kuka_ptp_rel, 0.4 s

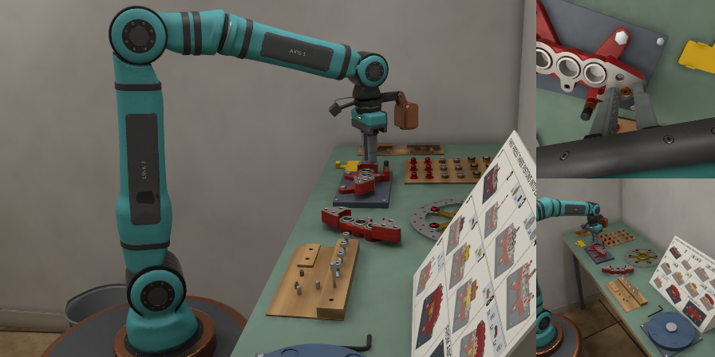R joints -23 0 109 0 70 0, 602 224 68, 0 0 -100, -38 92 0, 19. Camera 550 -1178 505, -15 94 -32, 99 12 -9

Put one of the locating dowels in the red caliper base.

PTP_REL {A1 0.32, A2 -0.54, A3 -1.03, A4 0.00, A5 1.55, A6 -0.32}
GRIP(24.5)
